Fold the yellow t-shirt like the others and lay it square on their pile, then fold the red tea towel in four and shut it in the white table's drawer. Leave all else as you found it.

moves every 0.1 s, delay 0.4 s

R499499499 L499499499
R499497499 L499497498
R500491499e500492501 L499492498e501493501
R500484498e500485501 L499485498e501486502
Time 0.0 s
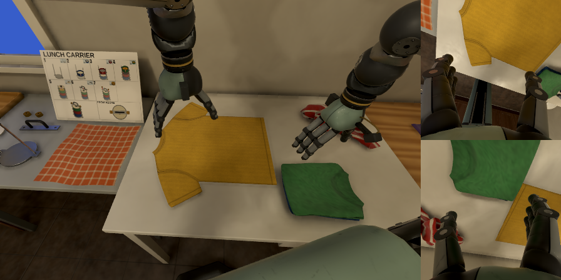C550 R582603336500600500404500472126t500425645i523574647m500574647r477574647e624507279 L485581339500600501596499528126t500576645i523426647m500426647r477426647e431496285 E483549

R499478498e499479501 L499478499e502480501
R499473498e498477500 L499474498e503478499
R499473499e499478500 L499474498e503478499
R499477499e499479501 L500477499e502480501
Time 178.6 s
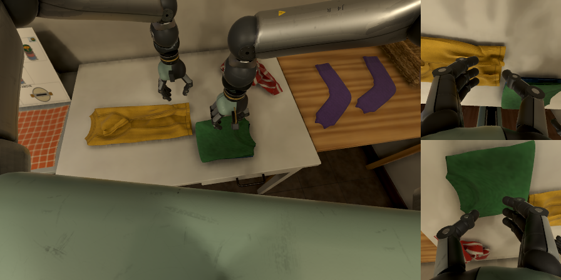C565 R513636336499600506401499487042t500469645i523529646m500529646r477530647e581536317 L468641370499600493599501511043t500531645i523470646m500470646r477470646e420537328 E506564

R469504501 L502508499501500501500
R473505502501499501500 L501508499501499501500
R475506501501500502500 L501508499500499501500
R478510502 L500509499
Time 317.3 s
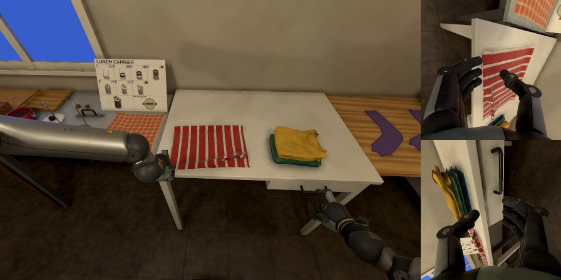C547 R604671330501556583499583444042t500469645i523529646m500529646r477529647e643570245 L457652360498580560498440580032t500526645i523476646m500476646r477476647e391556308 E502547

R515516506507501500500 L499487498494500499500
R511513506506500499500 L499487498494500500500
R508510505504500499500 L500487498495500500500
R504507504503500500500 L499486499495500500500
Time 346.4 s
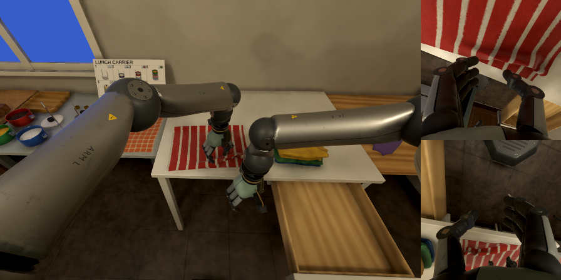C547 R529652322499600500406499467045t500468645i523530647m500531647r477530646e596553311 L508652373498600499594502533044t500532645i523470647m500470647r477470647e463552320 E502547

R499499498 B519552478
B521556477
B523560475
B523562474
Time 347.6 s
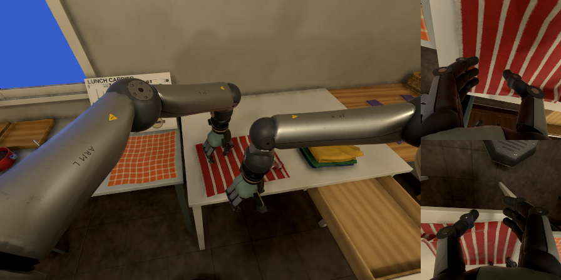C547 R530652322499600499406499467045t500468645i523530647m500531647r477530646e600553311 L509652373499600499594502533044t500532645i523470647m500470647r477470647e466552319 E502547

B518549479
B515543482
B513537485
B511530488
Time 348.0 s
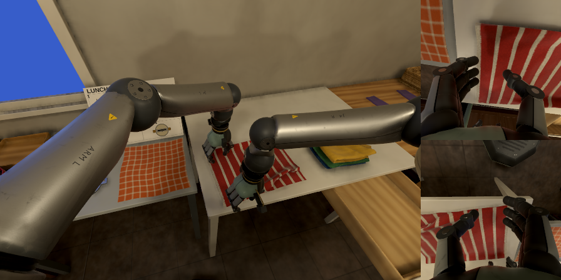C547 R530652322499600499406499467045t500468645i523530647m500531647r477530646e600553310 L509652373499600499594501533044t500532645i523470647m500470647r477470647e466552319 E502547

B508523490
B506516493
B503509496
hold
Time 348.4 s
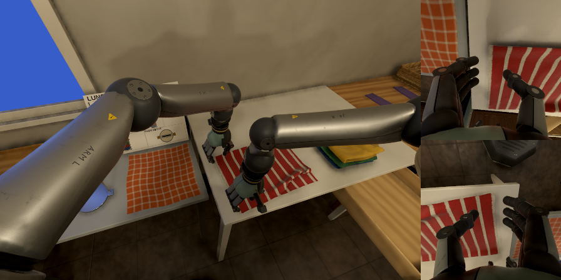C547 R530652322499600499406499467045t500468645i523530647m500531647r477530646e599553310 L509652373499600499594501533044t500532645i523470647m500470647r477470647e466552319 E502547

hold
hold
hold
hold
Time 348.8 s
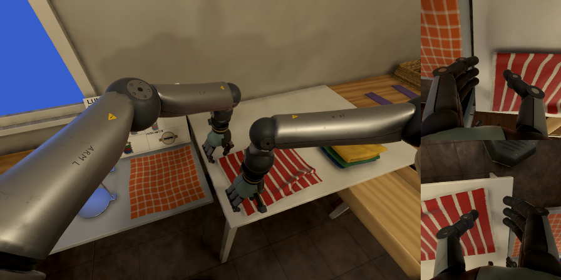C547 R530652322499600499406499467045t500468645i523530647m500531647r477530646e598553310 L509652373499600499594501533044t500532645i523470647m500470647r477470647e464552320 E502547

hold
hold
hold
R499506499 L499506498
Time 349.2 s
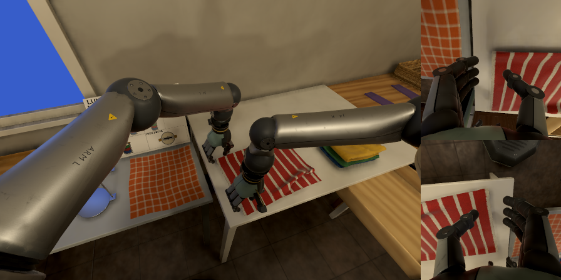C547 R529652322499600499406499467045t500468645i523530647m500531647r477530646e597553311 L509652373499600499594502533044t500532645i523470647m500470647r477470647e463552320 E502547

R499514499 L499513498
R500519499 L498519498
R500521499 L498521499
R499519499501499500500 L499519498501500499500
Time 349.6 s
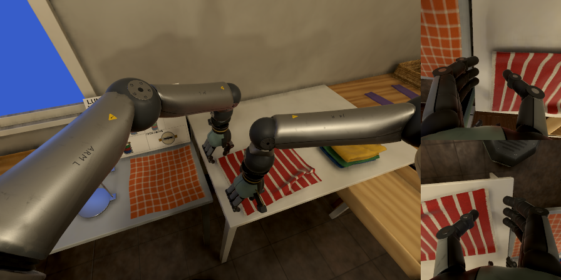C547 R529653322499600499406499467045t500468645i523530647m500531647r477530646e597553311 L509652373499600499594501533044t500532645i523470647m500470647r477470647e464552320 E502547

R499516499 L499515498
R499508499 L498508498
hold
hold
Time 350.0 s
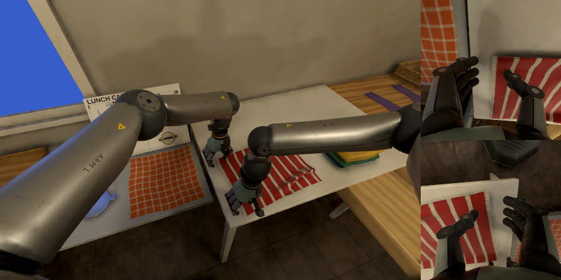C547 R530661322499600499406499467045t500468645i523530647m500531647r477530646e596558311 L509661373499600499594501533044t500532645i523470647m500470647r477470647e466557320 E502547

hold
hold
hold
R499501499 L499501499
R499503499 L499503499
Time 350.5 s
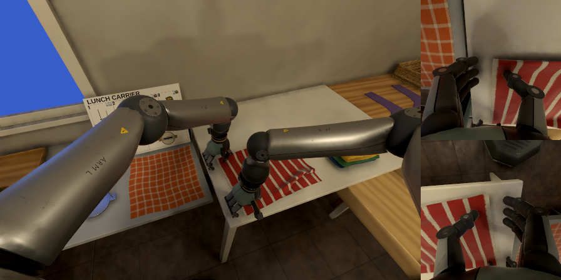C547 R530665322499600500406499466045t500468645i523530647m500531647r477530646e596561311 L509665373499600500594501534044t500532645i523470647m500470647r477470647e466560319 E502547

R498504500500501499500 L499504498500499500500
R498504500 L498504498
R499503499 L498503498
L498502498t500501500
R500501499
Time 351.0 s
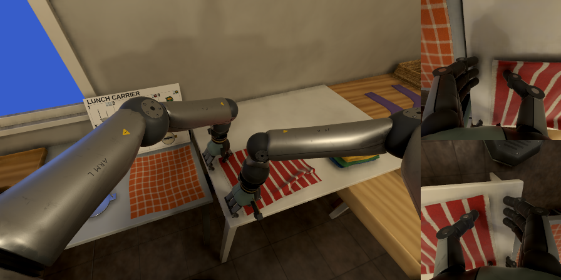C547 R529666322499600500406499466045t500468645i523530647m500531647r477530646e596562311 L509666373499600500594501534044t500532645i523470647m500470647r477470647e466561319 E502547

L498501498
R499501500
hold
hold
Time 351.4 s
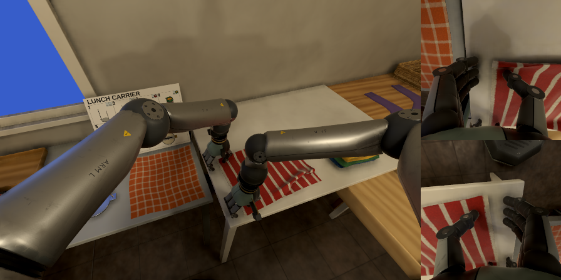C547 R529667323500600500406499467045t500468645i523530647m500531647r477530646e595563312 L509666373500600500594500534044t500531645i523470647m500470647r477470647e466562319 E502547

Lt500501500
R498500498 L497501498
R497500498t500499501 L496501497
R494501497 L494501496t500501500
R491500496 L492501496
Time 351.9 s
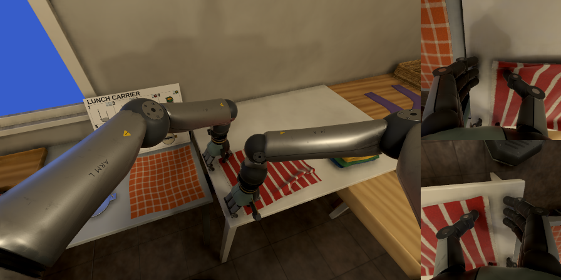C547 R529667323500600500406500467045t500468645i523530647m500531647r477530646e595563312 L509666373500600500594500534044t500532645i523470647m500470647r477470647e466562319 E502547

R489500495 L490501495
R488501495t500501500 L488501495
R487500495t500502500 L488501494
R486500494 L488500494t500498500
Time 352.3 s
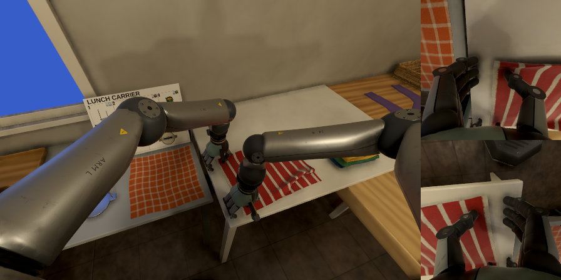C547 R528667322500600500406500467046t500467645i523530647m500531647r477530646e593563312 L507666373500600500594500534046t500533645i523470647m500470647r477470647e465561320 E502547

R486500495 L488501494
R487500495t500502500 L488501495
R488500494 L488501495t500498501
R488500494t500502499 L488501495
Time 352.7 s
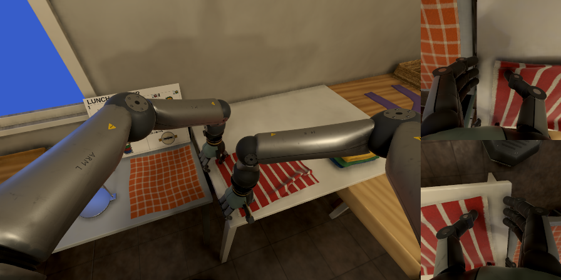C547 R523667320500600500406500467046t500467645i523530647m500531647r477530646e590564313 L504666371500600500594500534046t500534645i523470647m500470647r477470647e459560321 E502547

R487500495t500502499 L488501494t500497500
R487500495 L488501494t500497500
R487500495 L488501495
R488500495 L489501495
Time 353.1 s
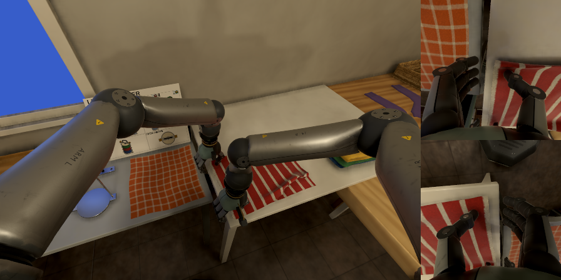C547 R518667319500600500406500467045t500467645i523530647m500531647r477530646e585565315 L499666370500600500594500534046t500533645i523470647m500470647r477470647e453558322 E502547

R490500495 L490501495
R492500496 L491500496
R494500497 L493501497
R496500498 L496501497
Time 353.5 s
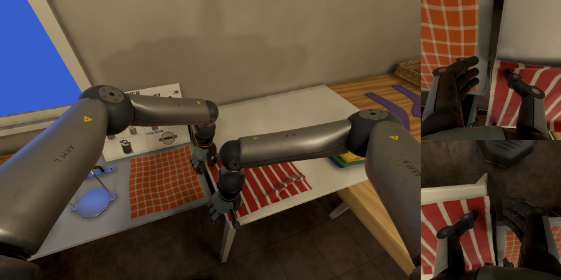C547 R513667317500600500406500467044t500469645i523530647m500531647r477530646e581566316 L495666368500600500594500534044t500532645i523470647m500470647r477470647e448557323 E502547

Rt500500501
R499500499
hold
hold
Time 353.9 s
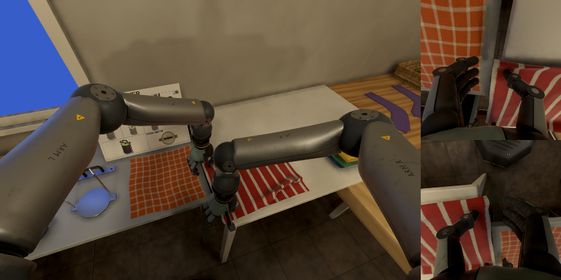C547 R510667315500600500406500467044t500469644i523530647m500531647r477530646e578567317 L492666367500600500594500534044t500531645i523470647m500470647r477470647e445556323 E502547

R500500499500500499500t500499500e495498501 L498500498500500499500t500500499
R500500499501500497500e486490504 L498500498501501497500
R499499499502499493500e477486506 L498499498502501494500
R498498498502499491500e467484506 L498498498503500491500
R498499498503500489500e460483505 L498499498504500489500t500501500
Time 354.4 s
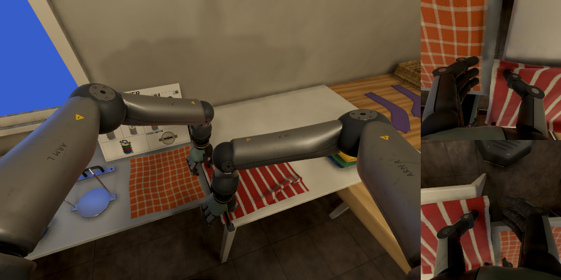C547 R509667315500600500406500467045t500468645i523530647m500531647r477530646e577567317 L492666367500600500594500534044t500531645i523470647m500470647r477470647e444556323 E502547

R499501498504500488500e455484503 L499501498504500488500
R500503498504500487500e452486500 L500502499504500487500
R501503498504500487500e452490497 L501502499504500487500
R501503499504500487500e454494494 L501502499505500487500
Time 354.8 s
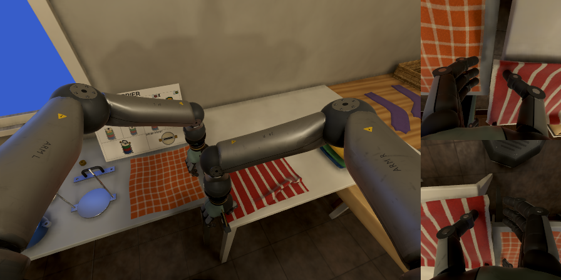C547 R509667315511599503407511466045t500468645i523530647m500531647r477530646e567562319 L492667367510599504594489534044t500531644i523470647m500470647r477470647e436556323 E502547

R501504499504500488500 L501503498504500488500
R502504498504500489500 L502503499504500488500
R503504499504500489500 L503503499504500488500
R504504500504500489500 L503503500504500488500
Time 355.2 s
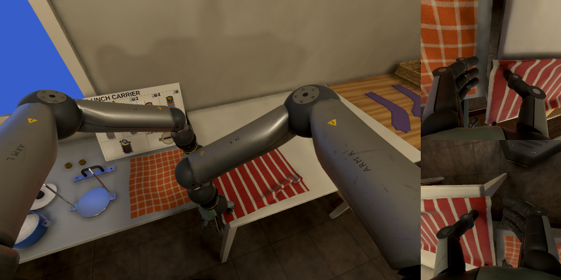C547 R510667315530595510411531468045t500468645i523530647m500531647r477530646e548554319 L492667367529595510590470532044t500532644i523470647m500470647r477470647e422558321 E502547

R504503499504500489500 L503503500504500489500
R505501500503499492500 L505501500503500492500
R507500501502499496500e490501496 L507499501502500496500
R510500501501500498500 L509499502
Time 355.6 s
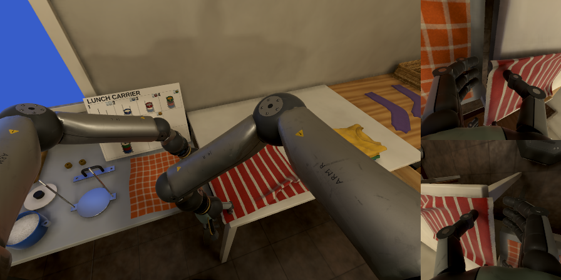C547 R511669316545588515417548471045t500468645i523530647m500531647r477530646e533557316 L493668367545588515583452530044t500532644i523470647m500470647r477470647e411564317 E502547

R510500502 L510499502
R509500502 L509499502
R507498502 L507498502
R505498501 L505498500
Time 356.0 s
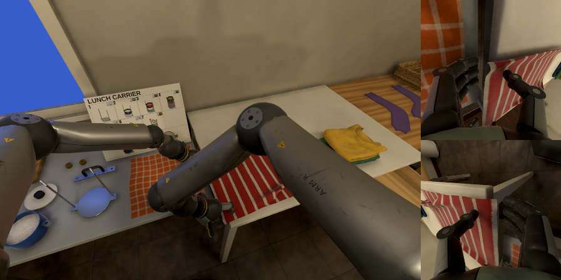C547 R514670317554582519423557472045t500468645i523530647m500531647r477530646e525560312 L496669368553583519578443528044t500532644i523470647m500470647r477470647e407568315 E502547

R503498500 L503498499
hold
R501499499
hold
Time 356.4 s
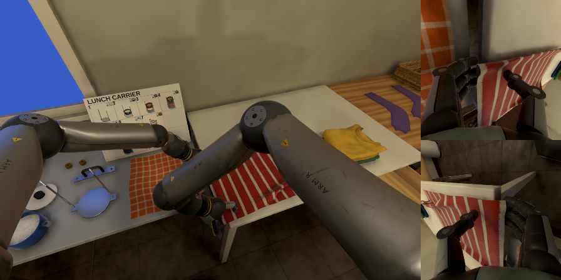C547 R516670318554582519423557472045t500468645i523530647m500531647r477530646e527559313 L499669369553583518578444528044t500532644i523470647m500470647r477470647e409569315 E502547

hold
hold
L501499499
R502500499 L503499500
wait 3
R502497498t500502500i500498500m500498500r500499500 L501497499501500499500t500500501i500501500m500501500r500502500
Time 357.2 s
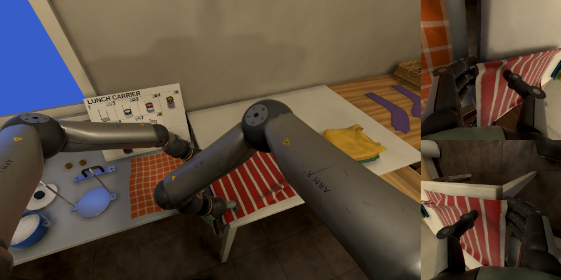C547 R517669318554582519423557472045t500468645i523530647m500531647r477530646e527559314 L499669369553583519578444528044t500532644i523470647m500470647r477470647e410569316 E502547

R502494498t500505500i500495500m500494500r500495500 L502496499501499499500t500496501i500505500m500505500r500505500
R501494499t500505500i500495500 L501496499r500505500
R500496499500500501500t500505500i500495500m500494500r500495500e497493500 L500497499t500495500i500505500m500505500r500505500
R500498498t500506500i500495500m500499500r500495500e494492499 L499497499t500494500i500505500m500505500r500505500
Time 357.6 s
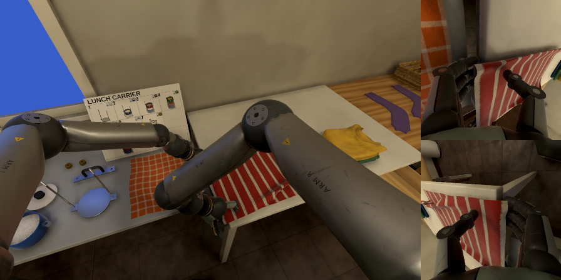C547 R517669318554582519423557472045t500468645i523530647m500531647r477530646e527559314 L500669369553582519578443528044t500532644i523470647m500470647r477470647e410569316 E502547

R499498498t500506500i500494500e493493498 L499497498t500494500i500505500m500505500r500501500
R499497498t500506500i500499500r500495500e495494498 L499497498t500494500i500505500m500505500r500499500
R500496499t500506500i500501500r500495500e497497500 L500497498t500495500i500505500m500505500
R500497499t500506500r500495500 L500497498t500495500i500505500m500505500
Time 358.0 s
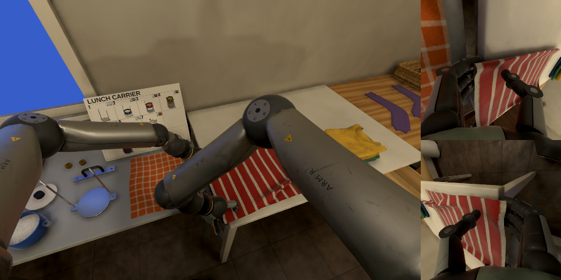C547 R517667318554582519423557472035t500473645i523525647m500525647r477525646e528556314 L500667369554582520577443528035t500528645i523475647m500475647r477475647e409568316 E502547

R499497498t500505500r500501500 L500496498t500495500i500505500m500501500
R499496499t500505500r500501500 L500496499t500495500i500499500m500499500
R500496499t500505500 L500496499t500495500i500499500
R500497499t500505500 L500497499t500495500
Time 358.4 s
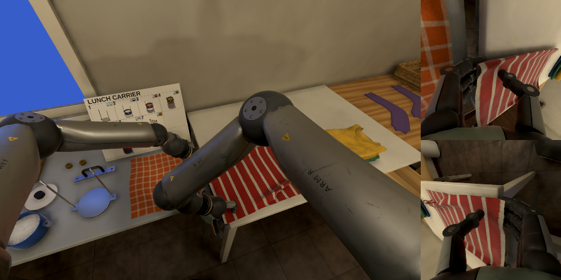C547 R517667318554582519423557472028t500479645i523524647m500526647r477521647e526554313 L499667369554582520577443528024t500521645i523480647m500480647r477475647e408568315 E502547

R500498499t500505500 L499497499t500495500
R500498499t500505500 Lt500495500
R500498498t500505500 Lt500495500
Rt500505500 L500499499t500495500
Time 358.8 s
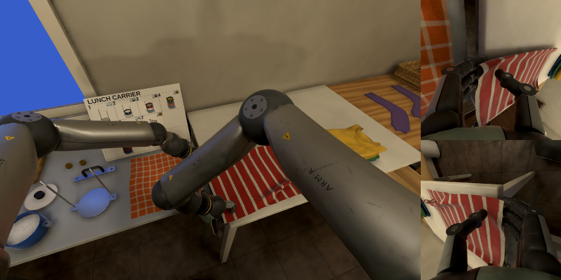C547 R516666317554582519423557472023t500485645i523524647m500526647r477521647e525553313 L499666369554582520577443528019t500516645i523481647m500480647r477474647e408567315 E502547

Rt500506500 Lt500495500
Rt500506500 Lt500495500
Rt500506500 Lt500495500
Rt500503498i500496499m500496499r500497499 Li500501500m500501500r500501500
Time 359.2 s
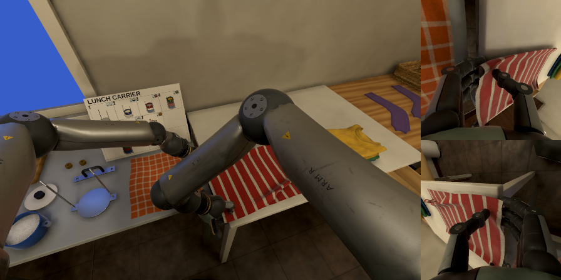C547 R515665317554582519423557472017t500491645i523524647m500526647r477521647e525553313 L498665369554582520577443528013t500510645i523481647m500479647r477474647e407567315 E502547

Rt500502500i500497500m500497500r500498500 Lt500495497i500504499m500505499r500504499
Rt500501500i500495500m500495500r500495500 Lt500491495i500507498m500508498r500508498
Ri500495500m500495500r500495500 Lt500488493i500509497m500509497r500509498
Ri500494500m500494500r500495500
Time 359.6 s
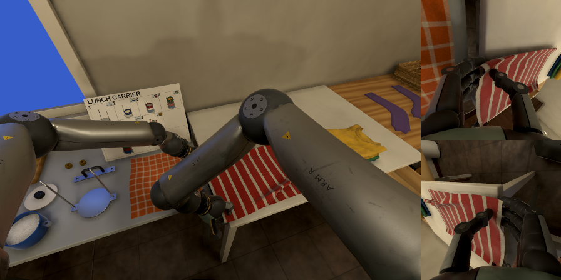C547 R515665317554582519423557472011t500497645i523524647m500525647r477521647e525553313 L498665369554582520577443528008t500505645i523481647m500479647r477474647e407567315 E502547

Ri500494500m500494500r500495500 Li500504499
Ri500495500m500495500r500495500 Lm500508498
Ri500494500m500494500r500495500 Lt500492496
Ri500494500m500494500r500495500 Lr500501500
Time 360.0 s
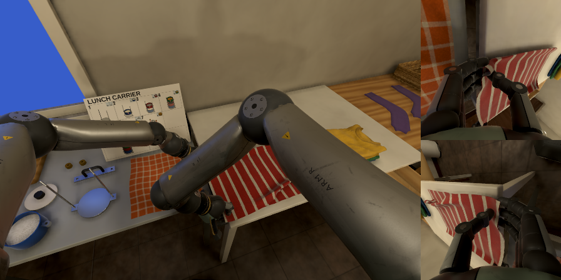C547 R515665317554582519423557472004t500498645i523519647m500520647r477516647e525553313 L498665369554582520577443528000t500500643i523488645m500482646r477482645e407567315 E502547

Ri500494500m500493499r500495500
Ri500494500m500492499r500494500 Lt500492496i500502500m500509497r500501500
Ri500494500m500494499r500494500 Lm500510497
Ri500494500m500497499r500494500
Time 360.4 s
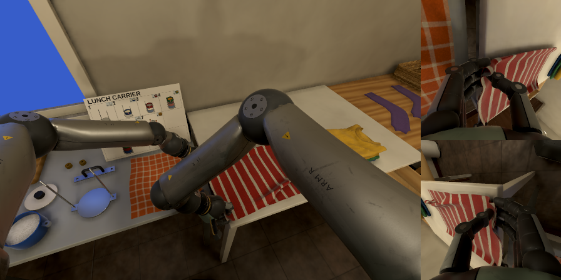C547 R515665317554582519423557472001t500497646i523512647m500516648r477511647e525553313 L498665369554582520577443528000t500499642i523490644m500481647r477484645e407567315 E502547

Ri500496499m500495498r500497499 Li500502499r500501500
Rt500509496i500497498m500492497r500497498 Lt500492496
Rt500514493i500496497m500489496r500494497
Rt500517491i500495497m500487495r500493496
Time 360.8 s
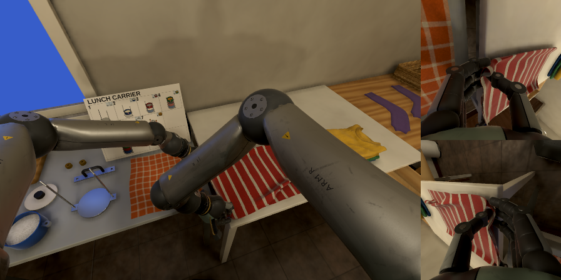C547 R515665317554582519423557472001t500495646i523505647m500514648r477505647e525553313 L498665369554582520577443528000t500498642i523490645m500481647r477485645e407567315 E502547

hold
Lr500501499
L500498499
R501499499
R501496499 L501496499r500501500
